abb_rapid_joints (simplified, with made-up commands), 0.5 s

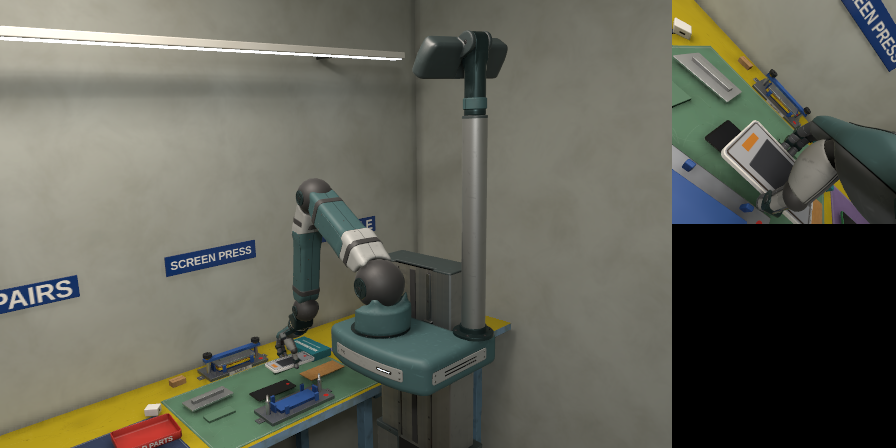R joints 99 53 118 -30 -7, -7 -497 118, -8 -1 -100, -5 -100 2, 65, tips 15 5 124, 21 85 125, 4 85 125. Torso joints 873. Base. Camera 895 869 871, -62 -76 -19, -77 64 -4
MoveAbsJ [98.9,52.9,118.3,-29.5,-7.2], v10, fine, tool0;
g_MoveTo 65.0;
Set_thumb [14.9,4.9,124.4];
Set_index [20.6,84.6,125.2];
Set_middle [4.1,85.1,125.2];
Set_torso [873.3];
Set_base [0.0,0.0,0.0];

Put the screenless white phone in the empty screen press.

MoveAbsJ [95.6,57.4,127.4,-42.9,-7.5], v200, fine, tool0;
g_MoveTo 50.4;
Set_thumb [15.3,20.8,123.8];
Set_index [20.3,74.5,124.5];
Set_middle [4.2,79.0,124.4];
Set_base [0.1,0.0,0.0];
